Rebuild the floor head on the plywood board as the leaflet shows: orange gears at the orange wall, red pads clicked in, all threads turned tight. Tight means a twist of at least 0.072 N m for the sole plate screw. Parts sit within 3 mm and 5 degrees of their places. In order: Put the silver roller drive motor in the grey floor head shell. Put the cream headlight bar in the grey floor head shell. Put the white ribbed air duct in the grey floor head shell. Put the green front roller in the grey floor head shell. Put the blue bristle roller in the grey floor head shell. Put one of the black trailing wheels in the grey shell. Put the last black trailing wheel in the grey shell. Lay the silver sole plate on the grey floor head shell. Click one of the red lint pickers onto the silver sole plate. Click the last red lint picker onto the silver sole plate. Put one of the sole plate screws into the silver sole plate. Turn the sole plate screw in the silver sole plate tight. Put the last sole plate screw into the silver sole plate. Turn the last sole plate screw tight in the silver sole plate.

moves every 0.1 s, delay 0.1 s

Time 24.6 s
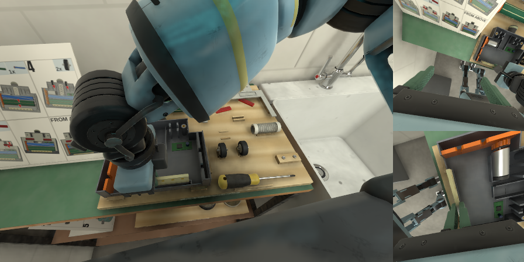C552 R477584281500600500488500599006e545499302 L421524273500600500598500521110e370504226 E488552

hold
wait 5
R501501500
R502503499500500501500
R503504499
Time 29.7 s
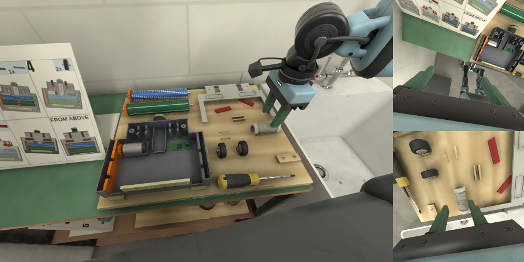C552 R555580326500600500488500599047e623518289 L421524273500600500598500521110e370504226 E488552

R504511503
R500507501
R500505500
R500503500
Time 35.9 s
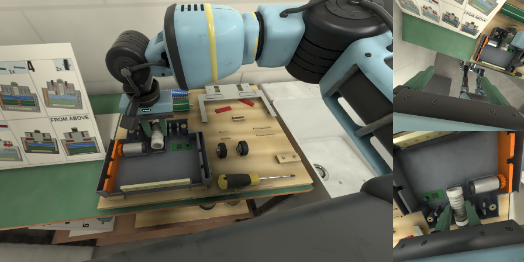C552 R473587316500600500401500488031e549521311 L421524273500600500598500521110e370504226 E488552

R500506500
R501506500
R501506500
R500505500
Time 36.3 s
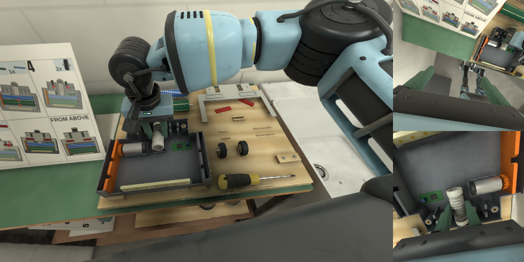C552 R473589316500600500401500488031e549522312 L421524273500600500598500521110e370504226 E488552

R500505500
R500504500
hold
hold
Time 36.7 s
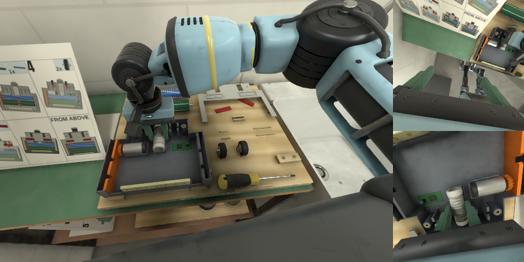C552 R473591316500600500401500488031e549523312 L421524273500600500598500521110e370504226 E488552

hold
R499500501500500500510
R499500501500500500507
R500501500
hold
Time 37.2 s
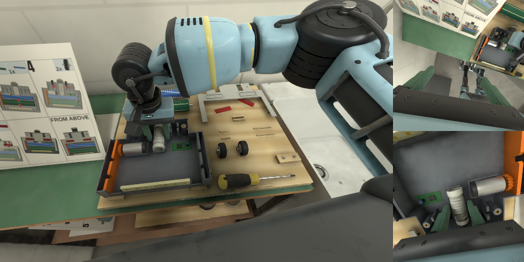C552 R473591316500600500401500488038e549523312 L421524273500600500598500521110e370504226 E488552

R500497499
R500487499
R500475501500501500500
R500467503500504500500e500481496
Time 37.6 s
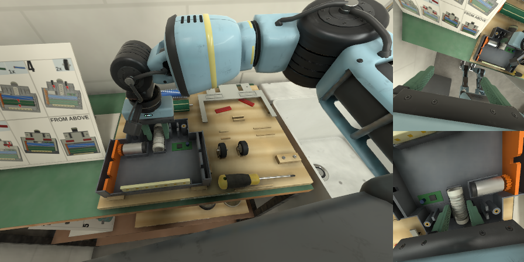C552 R473588316500600500401500488038e550521311 L421524273500600500598500521110e370504226 E488552

R499469506500509500500e499481495
R498482509500514500500
R498496512500518500500
R498501514500519500500
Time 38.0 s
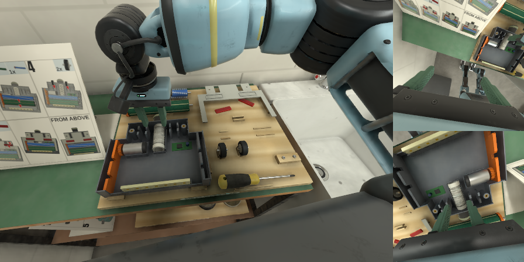C552 R472578319500600500400500504038e549516310 L421524273500600500598500521110e370504226 E488552

R498501514500519500516
R498500513500519500500
R498500513500519500500
R498500514500519500500
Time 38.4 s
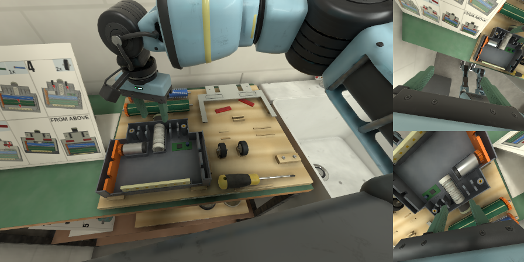C552 R471578325500600500405500532054e547516310 L421524273500600500598500521110e370504226 E488552

R498500514500518500500
R498500514500519500500
R498500513500519500500
R497500513500519500500
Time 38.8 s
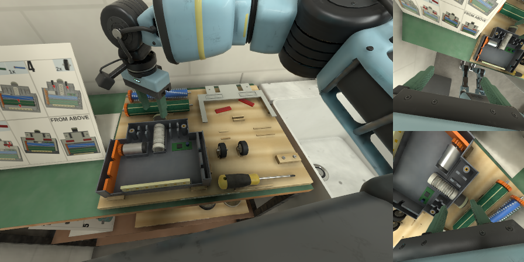C552 R471578331500600500418500557054e544517309 L421524273500600500598500521110e370504226 E488552

R497500514501519500500
R498500514501519500500
R498500513500519500500
R497501513500518500500
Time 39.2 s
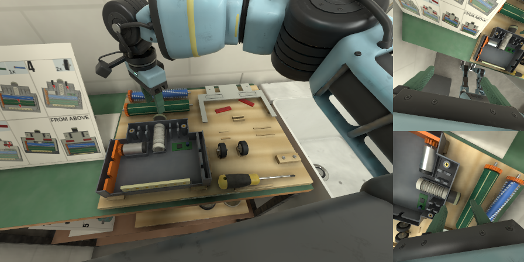C552 R469578337500600500438500578054e540518308 L421524273500600500598500521110e370504226 E488552

R497500513500518500500
R498500514500519500500
R498500513500519500500
R498501513501518500500
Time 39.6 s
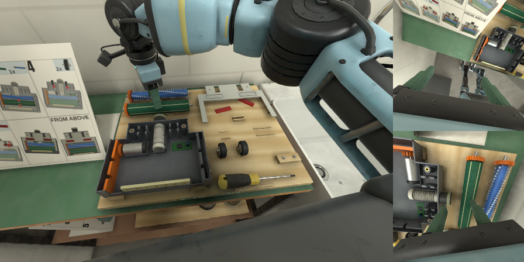C552 R468578343500600500462500593054e536520307 L421524273500600500598500521110e370504226 E488552

R498501512501517500500
R499502510500514500500
R499505507500510500500
R499508504500505500500
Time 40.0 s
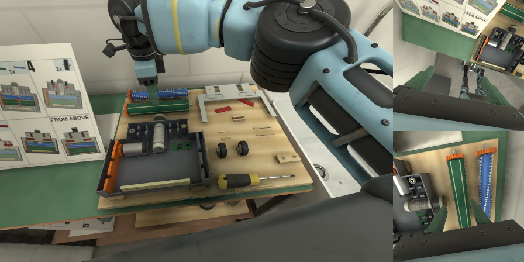C552 R468578347500600500484500599054e532522306 L421524273500600500598500521110e370504226 E488552

R499508502500502500500
R499506501
R500504500
R500502500
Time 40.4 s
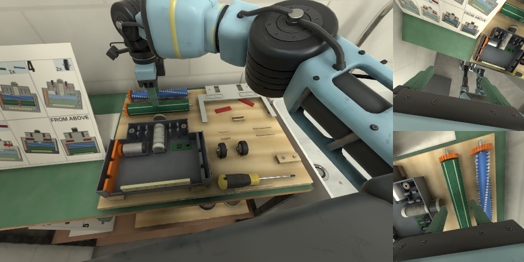C552 R467581348500600500488500599054e532524306 L421524273500600500598500521110e370504226 E488552

hold
hold
R500508501501500501500
R500515501e502502502
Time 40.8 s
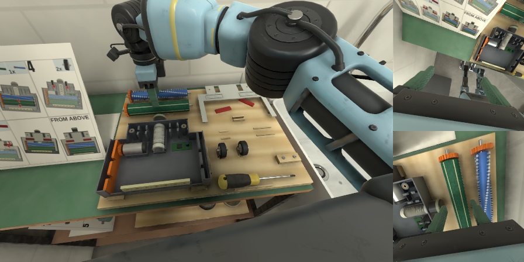C552 R467583349500600501488499599054e532524306 L421524273500600500598500521110e370504226 E488552

R500517501500501500500
R499514500
R500512500
R500507500
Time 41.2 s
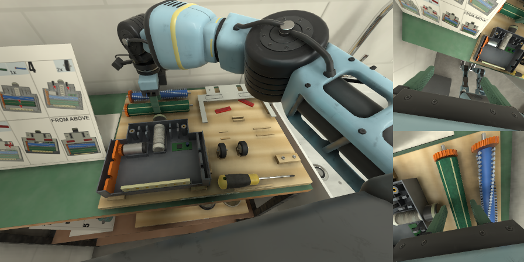C552 R467590349500600501488499599054e532527307 L421525273500600500598500521110e370504226 E488552

R500504500
R500503500
R500502500
hold
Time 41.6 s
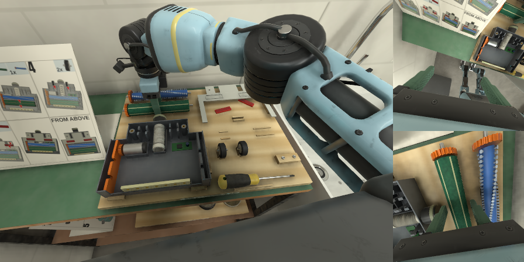C552 R467591349500600501488499599054e532528307 L421525273500600500598500521110e370504226 E488552

R500500500500500500476
R500500500
hold
hold
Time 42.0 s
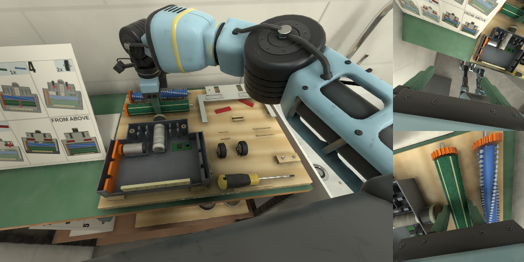C552 R467591349500600501488499599040e532528307 L421525273500600500598500521110e370504226 E488552

R500499500
R500490500
R500479499
R501465496
R501459491498500500500
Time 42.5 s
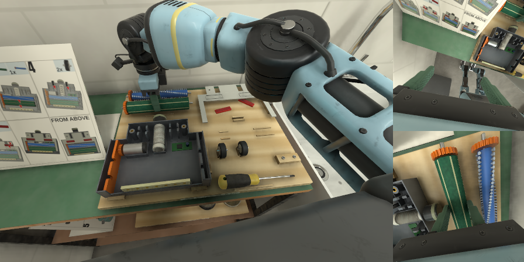C552 R467585349500600501488499599040e533523306 L421525273500600500598500521110e370504226 E488552

R504464476495500499500
R506477460492499499500
R507489450490499499500
R508496447488500499500
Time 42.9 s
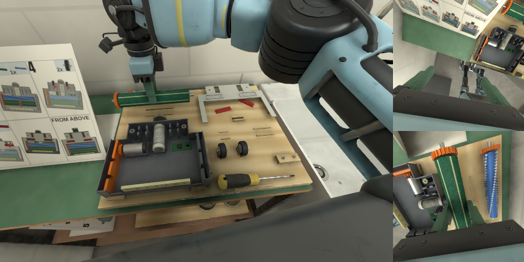C552 R469572336501600493488507599040e540515307 L421525273500600500598500521110e370504226 E488552

R508499445488500498500e517493503
R508500445488500498500
R507500445488500498500
R507499446488500499500
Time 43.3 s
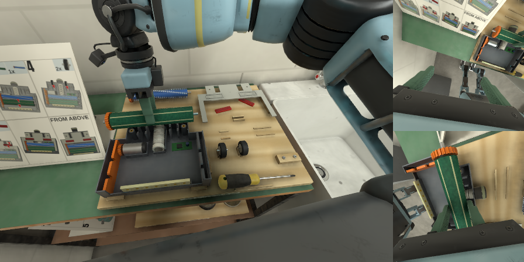C552 R473571313503597476488524596040e547513308 L421524273500600500598500521110e370504226 E488552

R507501448489500499500
R507505452489500499500e509504503
R504511466492500499500
R502516480495500499500
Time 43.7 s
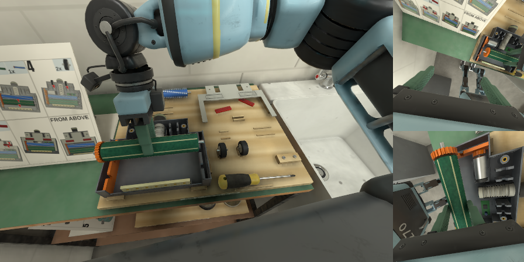C552 R476572292505592462489538592040e550514310 L421524273500600500598500521110e370504226 E488552

R501515491
R500511497
R500506500
R500504500
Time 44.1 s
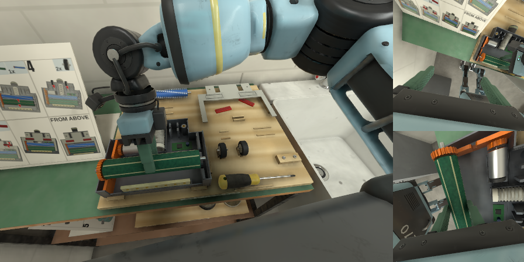C552 R476578288505591459489541591040e550517310 L421524273500600500598500521110e370504226 E488552

R500502500
hold
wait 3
R500501500
R501503499499501500500
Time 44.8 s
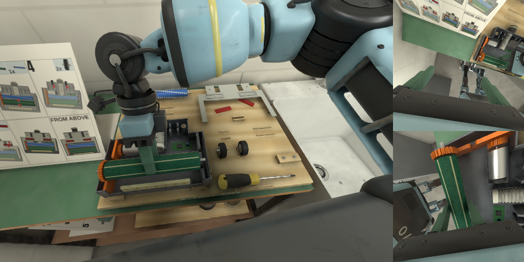C552 R476579288505591459489541591040e550518311 L421524273500600500598500521110e370504226 E488552

R502505499
R502505500
R501505500
R500505500
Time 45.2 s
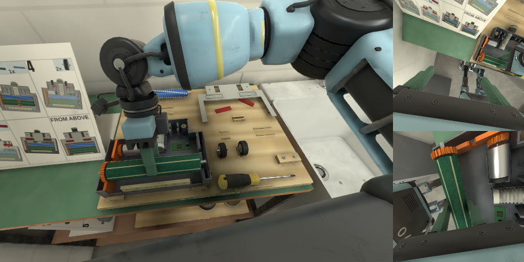C552 R477581288505591458490542590040e551519311 L421524273500600500598500521110e370504226 E488552

R500505500
R500505500
R500505500
R500505500
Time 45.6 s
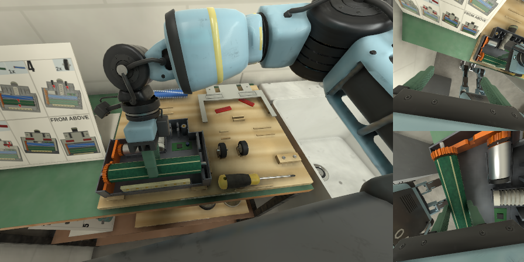C552 R477583288505591458490542590040e550520311 L421524273500600500598500521110e370504226 E488552

R500505500
R500504500
R500504500
R500505500
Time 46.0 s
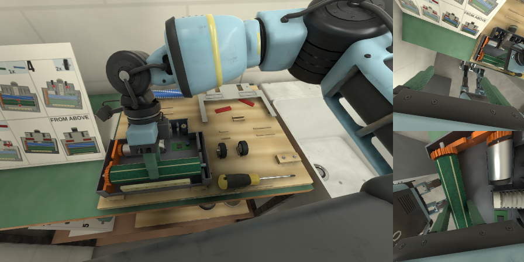C552 R477585288505591459490542590040e550521311 L421524273500600500598500521110e370504226 E488552

R500505500
R500505500
R500505500
R500505500
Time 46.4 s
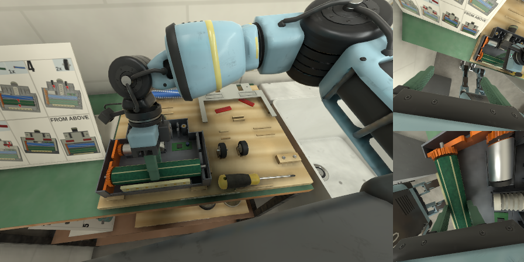C552 R477588288505591458490542590040e550523312 L421524273500600500598500521110e370504226 E488552

R500504500
hold
hold
hold
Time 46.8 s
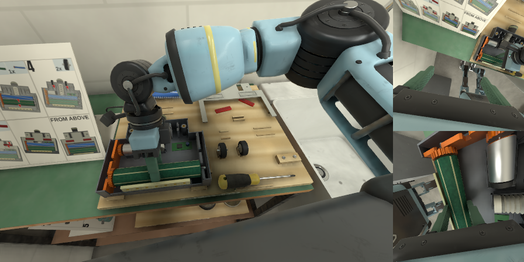C552 R477589288505591459490542590040e550523312 L421524273500600500598500521110e370504226 E488552

R500500500500500500510
R500500500500500500507
hold
hold
R499496502
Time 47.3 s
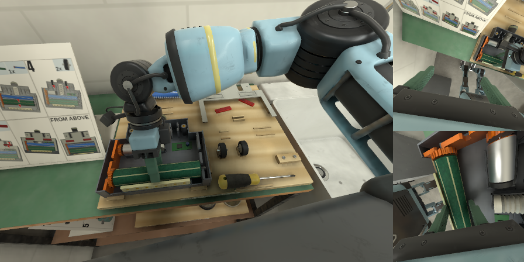C552 R477589288505591459490542590047e550523312 L421524273500600500598500521110e370504226 E488552

R499488506
R499478511501500500500
R500471517503500500500e502481496
R499474527506500501500e501479495
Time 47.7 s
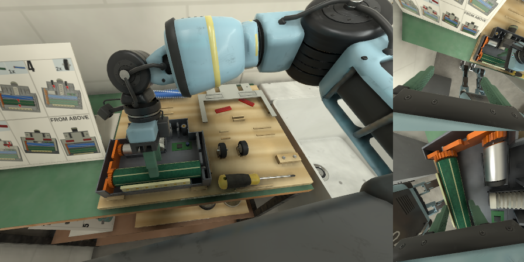C552 R476582291505591460490541591047e550519311 L421524273500600500598500521110e370504226 E488552

R499487543511500501500e499486496
R499498555515500501503
R498502560516500502500
R498501560516500502500
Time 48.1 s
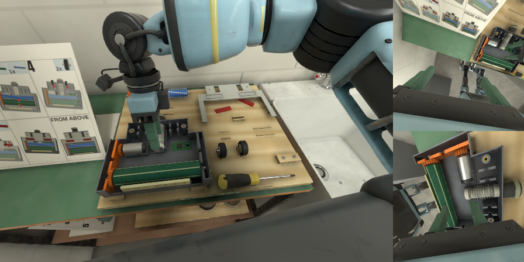C552 R476577311503597476489524596050e549515310 L421524273500600500598500521110e370504226 E488552

R498501559516500502500
R498501559517500502500
R498501560517500502500
R498501559517500502500e488501498
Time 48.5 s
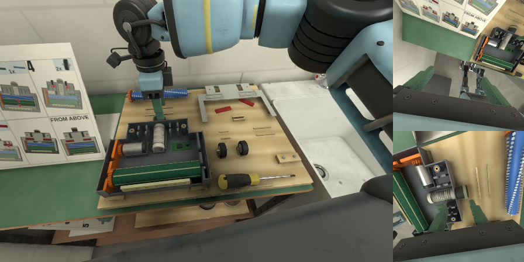C552 R475578336500600499489501599050e546515309 L421524273500600500598500521110e370504226 E488552

R498501559516500502500
R498502553515500502500
R498506541512500501500
R499509528508500501500
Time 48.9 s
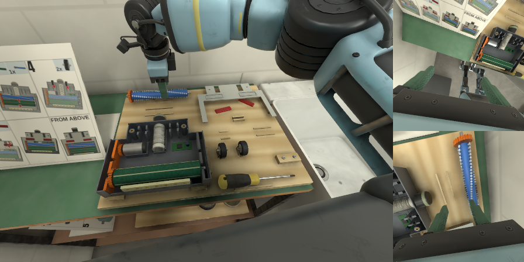C552 R474578360498598520489480597050e541518308 L421524273500600500598500521110e370504226 E488552

R499511514505500500500
R499509505
R499506501
R500504500
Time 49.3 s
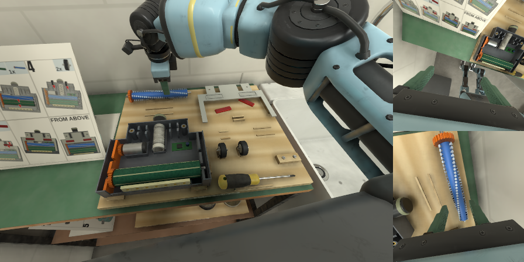C552 R474582365498597526489474596050e539521308 L421524273500600500598500521110e370504226 E488552

hold
R500501500
hold
hold
R499507503500499501500
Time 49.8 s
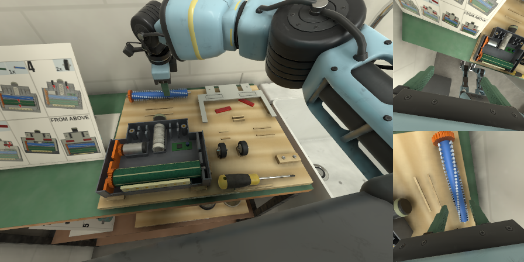C552 R474583365497596526489474596050e540521309 L421524273500600500598500521110e370504226 E488552

R498514505500498501500
R498516506
R498514504
R499510503
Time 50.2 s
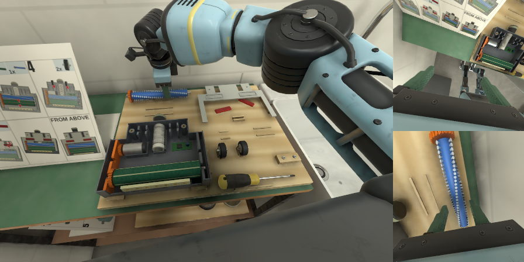C552 R473588367496596526488474596050e538525309 L421524273500600500598500521110e370504226 E488552

R500508502
R501505501
R501503501
hold
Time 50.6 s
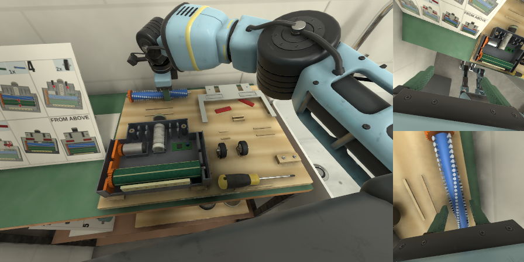C552 R473591368496596526487474596050e537527309 L421524273500600500598500521110e370504226 E488552

hold
R499500500500500500474
hold
hold
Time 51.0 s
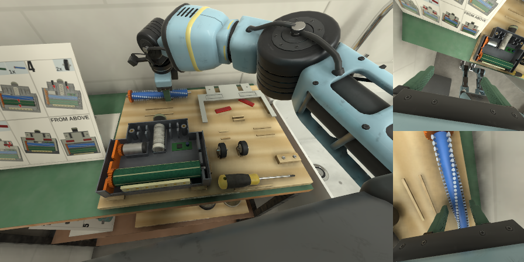C552 R473591368496596526488474596036e537527309 L421524273500600500598500521110e370504226 E488552

hold
R500498500
R500489500
R500477499
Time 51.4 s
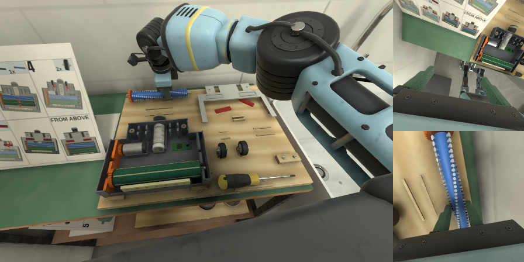C552 R473589368496596526488474596035e537526309 L421524273500600500598500521110e370504226 E488552

R501464495499500500500
R502458488496500500500
R504465473492500499500
R506479456487500498500
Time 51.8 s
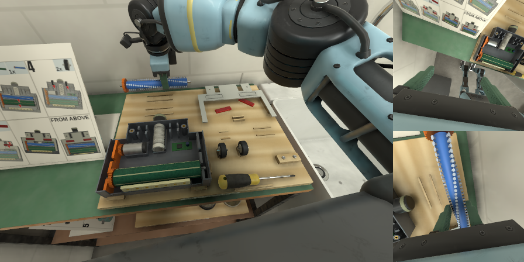C552 R474574362497598521488479597035e540518308 L421524273500600500598500521110e370504226 E488552

R507491445484500497500e518484500
R507497443483500497500
R508500442483500497500
R508500441483500498500
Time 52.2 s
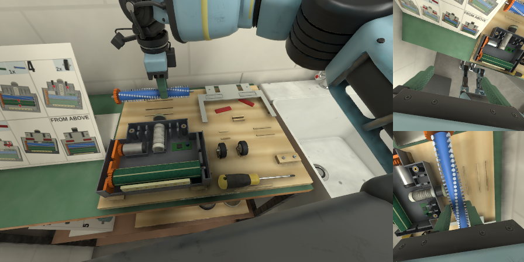C552 R477572338501600498487502599035e547513309 L421524273500600500598500521110e370504226 E488552

R508500440482500498500
R508500442482500497500e512501502
R508500442482500497500e510501502
R507501446484500498500
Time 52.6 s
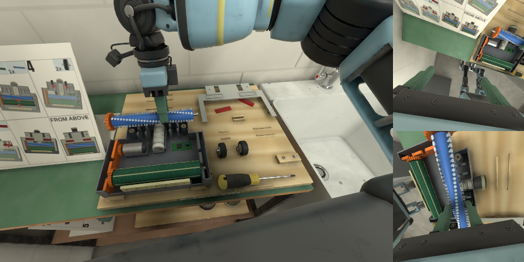C552 R481572313505596473488527595035e553513310 L421524273500600500598500521110e370504226 E488552

R505508459488500498500
R504515474491500499500
R501516486
R500511495498500500500
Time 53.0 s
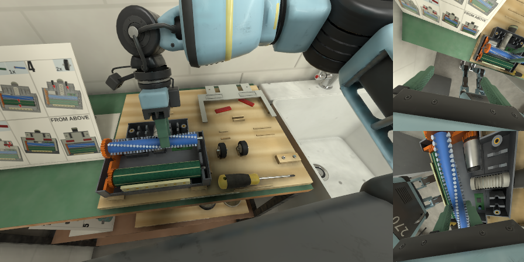C552 R483576301506592461488540591035e555517311 L421524273500600500598500521110e370504226 E488552

R500507498
R500505500
hold
hold
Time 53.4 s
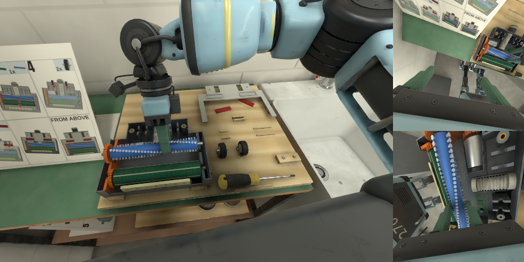C552 R483579300507591460488541591035e555518312 L421524273500600500598500521110e370504226 E488552

R500500500
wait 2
R500501500
R501503500500501500500
R502505499
R502505499
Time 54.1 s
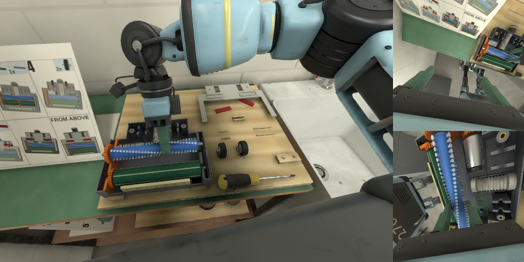C552 R483580300507591460489540591035e556519312 L421524273500600500598500521110e370504226 E488552

R501505500
R500505501
R500506500
R500506500
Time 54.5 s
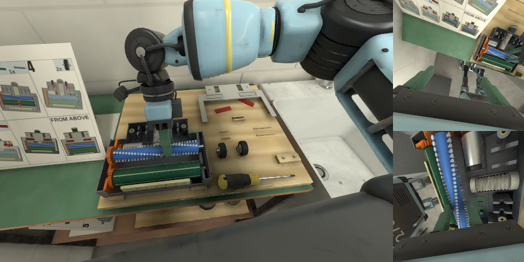C552 R483582300506591460489540591035e556520312 L421524273500600500598500521110e370504226 E488552

R500505500
R500505500
R500505500
R500506500
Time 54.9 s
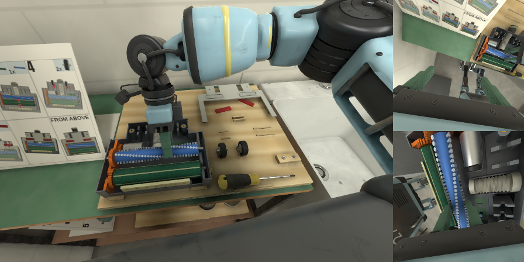C552 R483585300507591460489540591035e556521312 L421524273500600500598500521110e370504226 E488552

R499506500
R499505500
R500505500
R500505500
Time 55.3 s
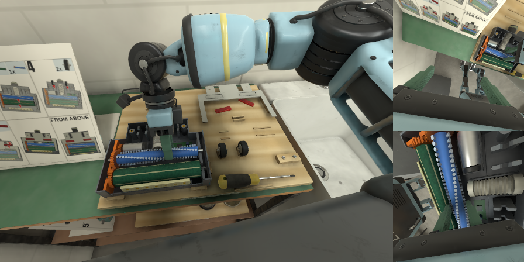C552 R483587300507591460489540591035e555523313 L421524273500600500598500521110e370504226 E488552

R500505500
hold
hold
R500500500500501500500
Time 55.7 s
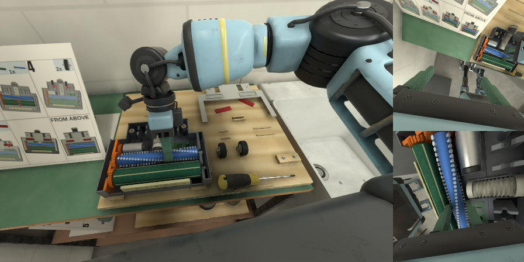C552 R483589300506591460489540591035e555524313 L421524273500600500598500521110e370504226 E488552

hold
hold
R500500500500500500510
R500500500500500500505
